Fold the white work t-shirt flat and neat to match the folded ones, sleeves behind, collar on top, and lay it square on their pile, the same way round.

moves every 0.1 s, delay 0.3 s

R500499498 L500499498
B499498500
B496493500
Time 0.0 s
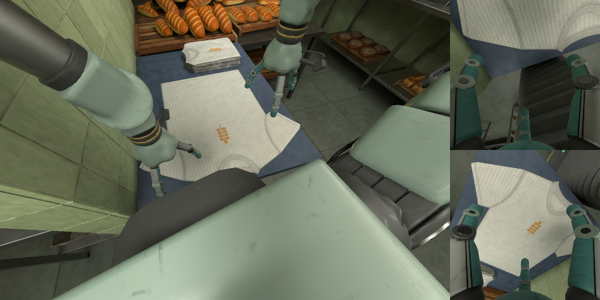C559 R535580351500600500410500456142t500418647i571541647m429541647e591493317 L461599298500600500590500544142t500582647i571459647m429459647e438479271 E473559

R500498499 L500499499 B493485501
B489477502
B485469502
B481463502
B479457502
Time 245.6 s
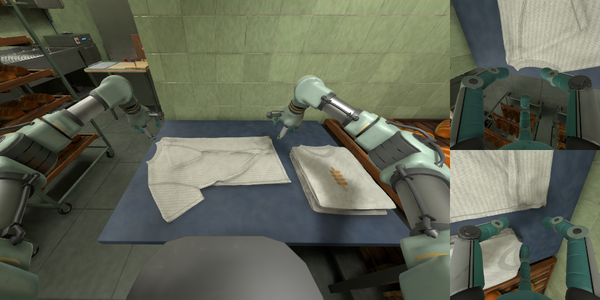C542 R565600393501593537548467582063t500461646i534520646m466520647e601561313 L415600393500593536546532418062t500539647i534480647m466481647e388558309 E500542

R503497471494500500500 L508497471494500500500
R503498481 L505498481496500500500
R501499491 L502499491
hold
hold
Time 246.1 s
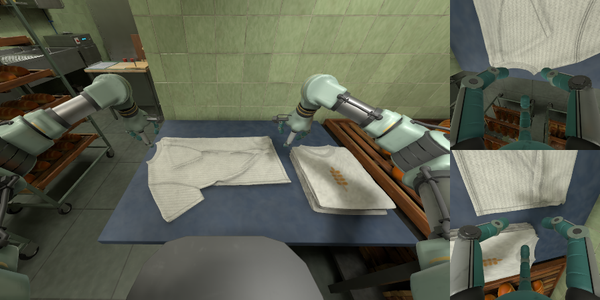C542 R567599378500596527548476585063t500461646i534520646m466520647e609557308 L419599378500596527547524415062t500539647i534480647m466481647e382555304 E500542

R500499499
hold
L501498498
R500499497499497500500 L502498494500501500500
R500501493498494499500 L505499487499502500500
R500504490497490498500 L507500481498503501500
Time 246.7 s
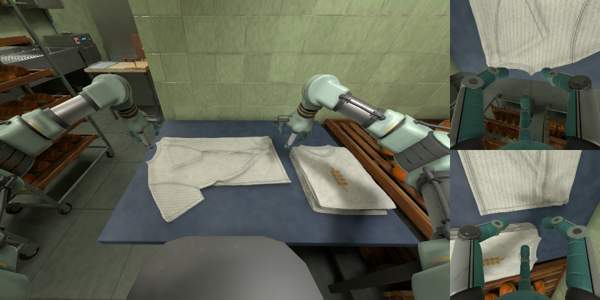C542 R567599377500596526548477585063t500461646i534520646m466520647e610557307 L419599378500597526547523415062t500539647i534480647m466481647e382555303 E500542

R500506488496488497500 L510500476498504501500
R499507487496487497500 L511501474497505501500
R499507486496486496500 L511502472497505501500
R499508486496485497500 L512504471497505501500
R500509486496484497500 L513505470497506501500
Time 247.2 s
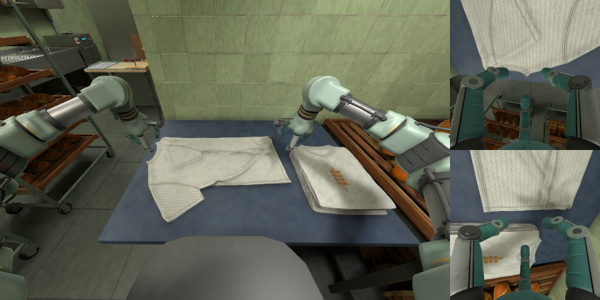C542 R567600374500597523538479590063t500461646i534520646m466520647e610558307 L422599372500597524543522413062t500539647i534480647m466481647e380554302 E500542

R500510486496483497500 L513506469496506501500
R500510486496483497500 L514506469496507501500
R500511486495483498500 L514507468496507501500
R500512487495483498500 L514509468496508501500
R500513488496482498500 L514510468496508501500
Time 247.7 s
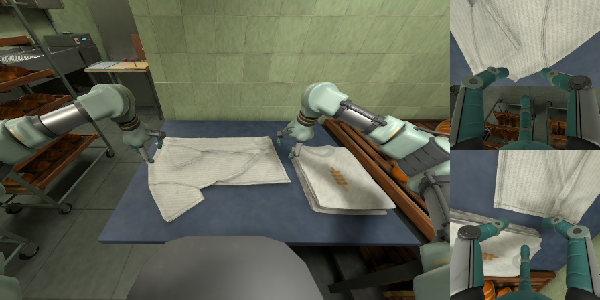C542 R566605368500599517514483598063t500461646i534520646m466520647e612560306 L427602359500598520535518408062t500539647i534480647m466481647e377553298 E500542

R499514488496481498500 L515510468496508501500
R500514488497481498500 L515511469496508501500
R500515488497481498500e499517498 L515511469495509501500
R500516488497482499500 L516513469495510501500
R500517489497482499500 L517514468495511501500
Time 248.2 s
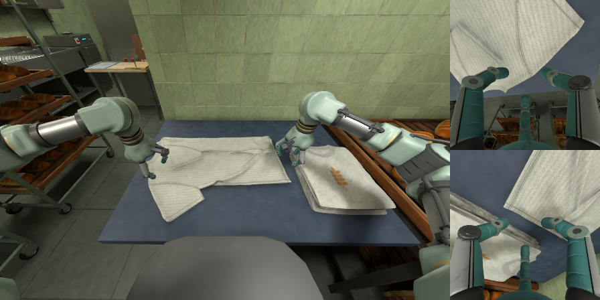C542 R566612362500600509481491598063t500461646i534520646m466520647e613565304 L434607343500599513522513403062t500539647i534480647m466481647e375554297 E500542

R500517490497483499500 L517516468495511501500
R500516491497484499500 L516517469495512501500
R500516493498486499500 L516519471495511500500
R500516495498488500500 L514520474496510500500
R500515496499490500500 L512520478497508500500
